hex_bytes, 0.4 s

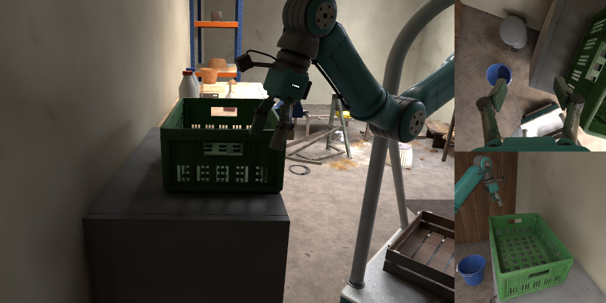R 77 190 616, -29 95 -9, -35 -2 94, 75. Camera 381, 1 33 94, 100 -2 0

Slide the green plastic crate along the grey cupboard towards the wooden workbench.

903C6275E764873A85457
